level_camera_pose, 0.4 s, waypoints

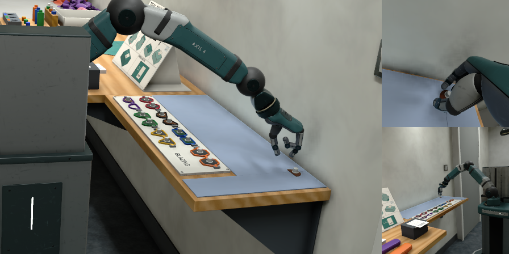R 324 606 1612, 6 98 16, 99 -4 -10, 12, tips 15 27 124, 15 66 125, 6 43 74. Base. Camera 653, 4 33 94, 99 -11 0
R581652653506598516599496490012t500500500i500500500m500500500 B500500500

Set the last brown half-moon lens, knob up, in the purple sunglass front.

R581652653506598516599496491012i499500500m500501500 B460500499
